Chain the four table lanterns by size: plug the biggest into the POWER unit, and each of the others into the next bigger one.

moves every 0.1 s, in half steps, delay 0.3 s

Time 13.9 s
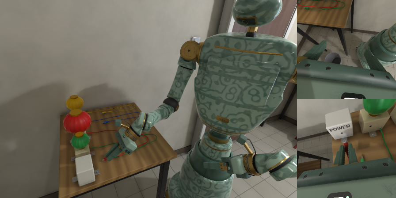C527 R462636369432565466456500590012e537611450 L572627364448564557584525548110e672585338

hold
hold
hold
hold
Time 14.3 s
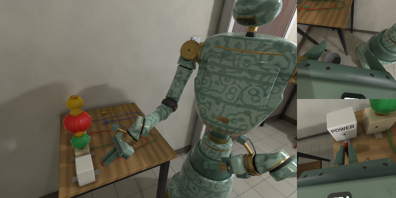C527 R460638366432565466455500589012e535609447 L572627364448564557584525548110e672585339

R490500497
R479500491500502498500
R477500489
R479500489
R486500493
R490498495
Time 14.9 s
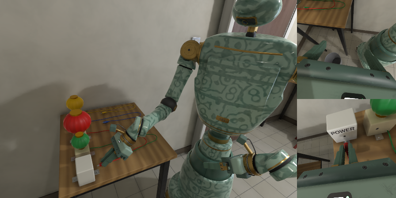C527 R458639365432565466456501590011e533608446 L572627364448564557584525548110e672585339

R492498497
R492498497
hold
hold
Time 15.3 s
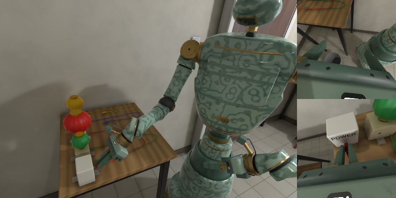C527 R454639363432566466456501590012e530607443 L572627364448564557584525548110e672585339

R490496495
R484494493
R481494491
R482494493
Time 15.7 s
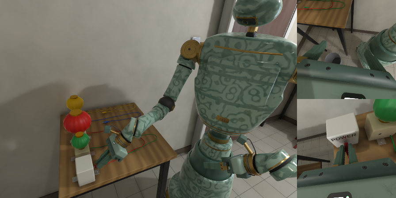C527 R454639363433566467456501590012e530606443 L572627364448564557584525548110e672585339

R484496493498500504500
R484496493
hold
hold
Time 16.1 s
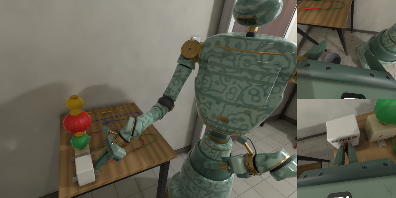C527 R453638363433567467456500590012e528605441 L573627364448564557584525548110e672585339

R490496497
R496496500
R500496502
R502496502
hold
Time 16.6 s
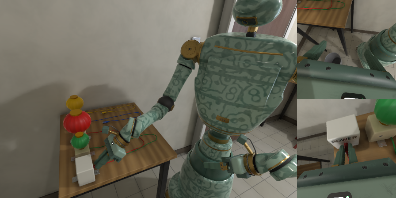C527 R453638363433567467456500590011e528605442 L572627364448564557584525548110e672585339

hold
R502496502500500500525
hold
hold
hold
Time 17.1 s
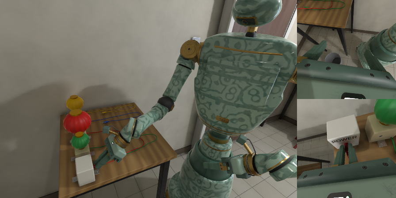C527 R453638363432566466456500590011e529606442 L572627364448564557584525548110e672585338

R504494504
R513482507
R519464519e523512513
R526448536
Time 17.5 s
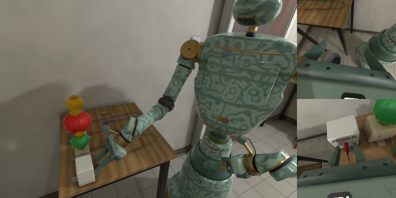C527 R453638363432566466456500590036e529606442 L572627364448564557584525548110e672585339

R520456563500502500500
R502478588
R485496603500502500500
R479504608500504498500e505510580
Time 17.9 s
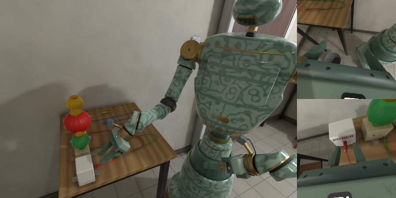C527 R457631367432566466456500590036e533608446 L572627364448564557584525548110e672585339

R479506608e507504580
R481506605502502500500e505498582
R479506608502504500503
R479508606
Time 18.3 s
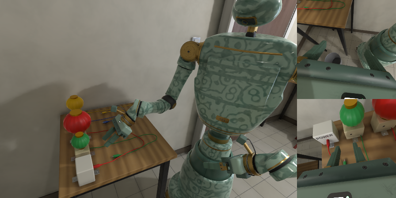C527 R455628389432566467458501591036e535612462 L572627364448564557584525548110e672585339

R479508604500504498500
R479508608e507480580
R479506608e511476577
R479506606502504500500 L500498500
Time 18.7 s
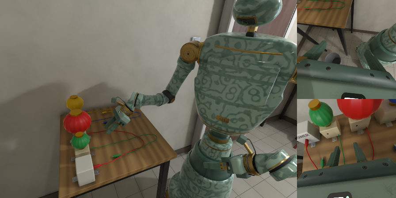C527 R452630409432566469459501591039e536610481 L572627364448564557584525548110e672585339

R479506606
R481508603500504500500
R479508608500504498500e512460563
R479506608e510460557
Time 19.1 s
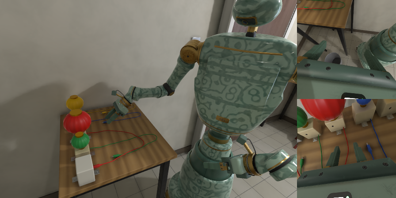C527 R446631436432567471461501592039e538605499 L572627364448564557584525548110e672585339

R481506601502502500503
R483508599502504500500
R484504589
R487504569500502500500e493452541
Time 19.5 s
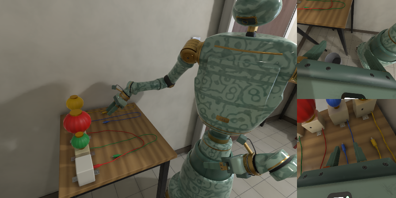C527 R442633459432567472463501593039e540595513 L572627364448564557584525548110e672585339

R491502547500502500500e490460529
R496502528e495478514
R497500514e498492506
Re498498502
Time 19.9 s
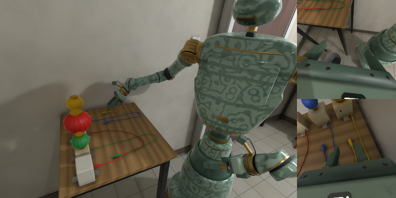C527 R438634478431568474465501594042e540585524 L572627364448564557584525548110e672585338

R500500502
hold
hold
R494508494500500500495
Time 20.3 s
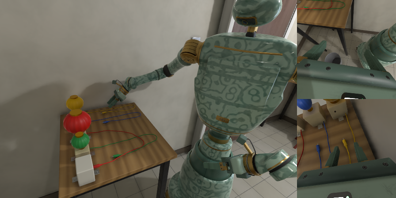C527 R437635482431568474465501594042e539582526 L572627364448564557584525548110e672585338

R485518489500500500488e477502491
R479528485e465496490
R475532486e463496486
R479530487e469502484
R487526491502500500500e481508485
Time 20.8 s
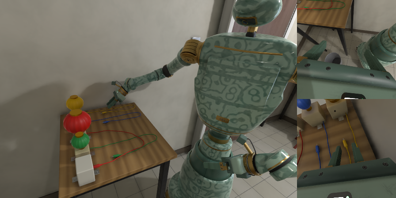C527 R436637481431568474465501594030e537582525 L572627364448564557584525548110e672585338

R491522493e485506489
R492516495e486500493
R496508498e492498497
hold
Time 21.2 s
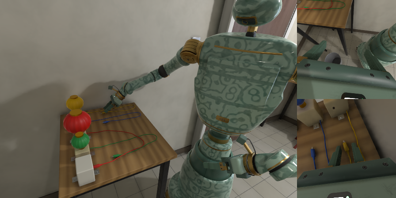C527 R431644478431568474465500594030e530582522 L572627364448564557584525548110e672585339

hold
R500500500500500500470
hold
hold
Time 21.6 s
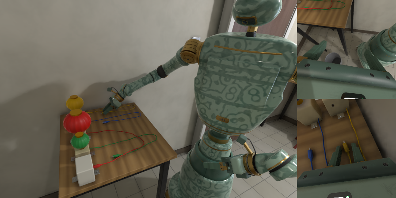C527 R430646477431568475465500594030e528582521 L572627364448564557584525548110e672585339

hold
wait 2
R502486494
R503472484
R506456466
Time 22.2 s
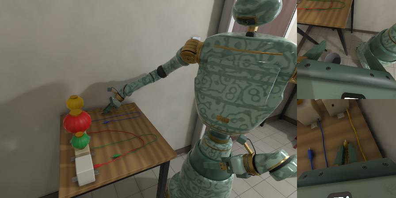C527 R430646477431568475465500594012e528582521 L572627364448564557584525548110e672585339

R508446443
R513454423500498500500e497522480
R520470406500494500500e492530468
R523484398500492500500e489534461
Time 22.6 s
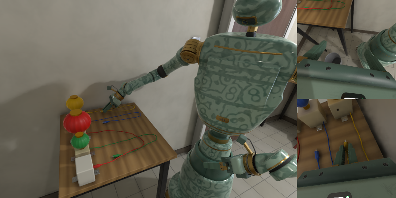C527 R430642474431568475465500594012e529582521 L572627364448564557584525548110e672585339

R525492396498492500500
R525496396498492500500
R525498398500492500500
R518502405500494500500e484532441
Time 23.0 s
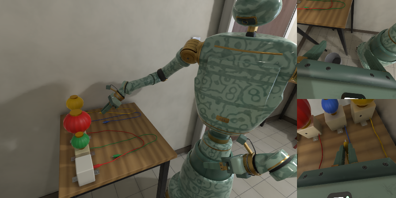C527 R435633453432568473462499593012e527588515 L572627364448564557584525548110e672585339

R508508413500494500500e484530439
R497514428e482522443
R490520445e485516449
R485520461e487510461
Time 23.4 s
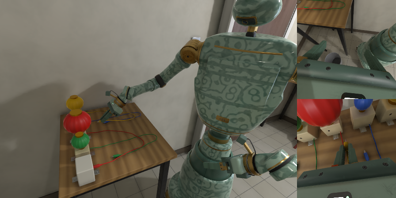C527 R439633431433568469458500591011e524596503 L572627364448564557584525548110e672585339

R486516473e490508471
R491510485e495504482
R496506494e497502492
Re500500498
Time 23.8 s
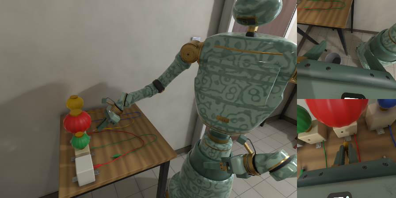C527 R437637418434568468456499590011e520599491 L572627364448564557584525548110e672585339

hold
hold
hold
R490498497
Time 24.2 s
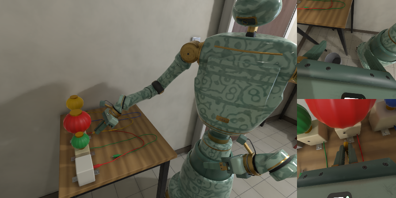C527 R436639416434568468456500590011e519600489 L572627364448564557584525548110e672585339

R479498491
R477498489
R481500491
R486498493
R488498495
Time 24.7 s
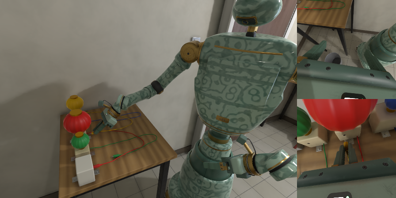C527 R434639415434568468456500590011e517600487 L572627364448564557584525548110e672585339

R490498495
R494498496
hold
R494498498
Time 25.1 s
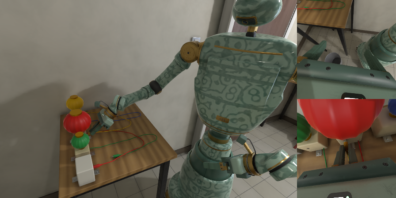C527 R430639413434568468456500590011e515599485 L572627364448564557584525548110e672585339

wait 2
R490498495
R484496493
R481496491
R479496491
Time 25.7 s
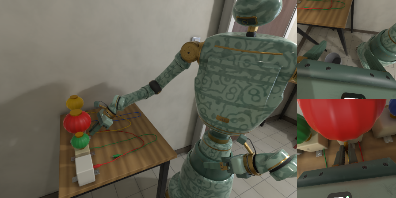C527 R430639413435568468456500590011e514598484 L572627364448564557584525548110e672585339

R484496493498500502500
hold
hold
hold
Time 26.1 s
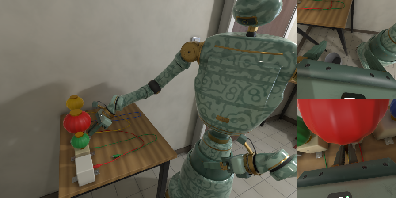C527 R429639412435569468456500590011e513598483 L572627364448564557584525548110e672585339

R492496497
R498496500
R502496502
R504496502
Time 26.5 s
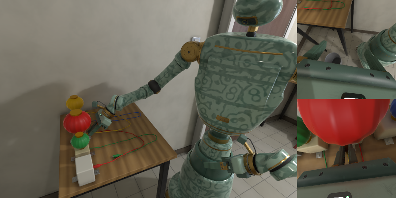C527 R428639412436570468456500590011e513598483 L572627364448564557584525548110e672585339

R504496502
hold
hold
R504496502500500500525
hold
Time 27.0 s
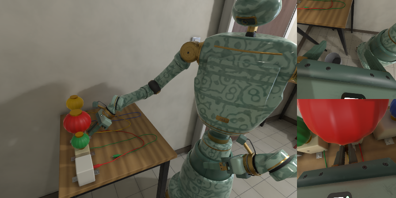C527 R428639412434568468456500590011e513598484 L572627364448564557584525548110e672585339

hold
hold
R504494502
R510484505e509504509
R526468506e513506515
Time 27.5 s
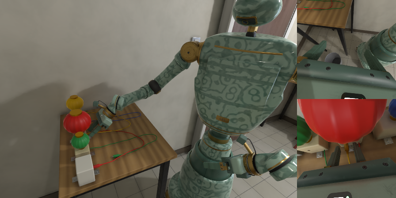C527 R429638412434568468456500590036e514598484 L572627364448564557584525548110e672585339

R546454505e520506523
R563456490500502500500e529514510
R578478467500504500500e539530483
R583500450500506498503e546538461
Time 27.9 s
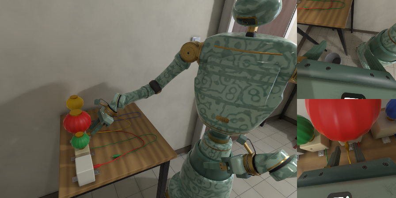C527 R432635413434568468456500590036e515599486 L572627364448564557584525548110e672585339

R584510442500508498500e549540451
R584514440500506498500e553536446
R584514442500506498500
R581512445500506500500
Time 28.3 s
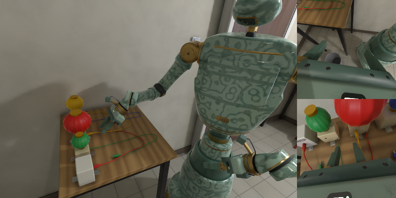C527 R448629407434569470458500591038e523604484 L572627364448564557584525548110e672585339

R573512449500506500500
R557510460500504498503
R542508471
R527504482500502500500
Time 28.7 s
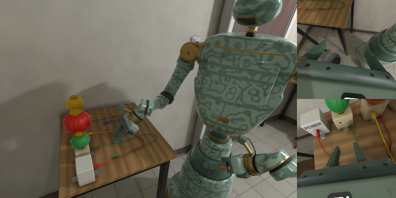C527 R466633395433569473463500593039e535611472 L572627364448564557584525548110e672585338

R515502491
R508500495
hold
R500500500
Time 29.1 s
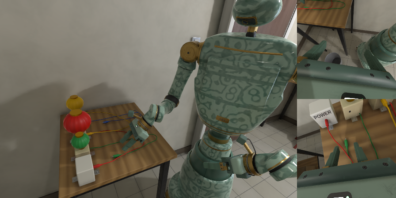C527 R476634388433570475465501594042e541613466 L572627364448564557584525548110e672585339

hold
hold
R490506499500500500481
R478512493
R465522490
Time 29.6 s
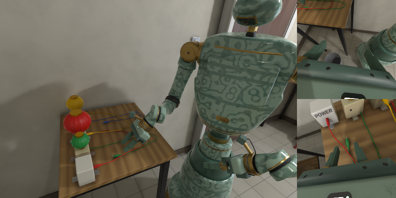C527 R477635387433570475466501594042e542613466 L572627364448564557584525548110e672585339

R461528487
R467528488
R480526493
R492526499
